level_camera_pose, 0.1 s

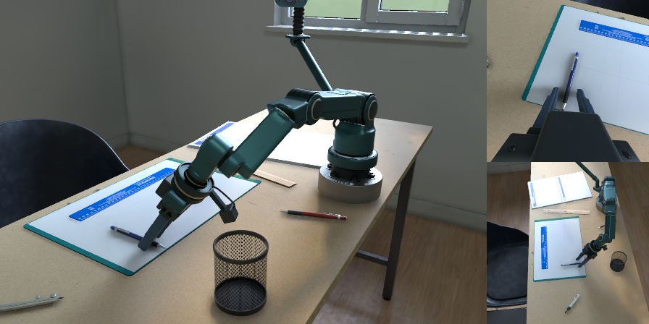R -166 420 666, -54 82 21, 36 0 93, 36. Camera 439, 0 37 93, 100 -1 0
R458605416446582521536500593036

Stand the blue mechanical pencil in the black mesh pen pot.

R458605416446582521536500593000
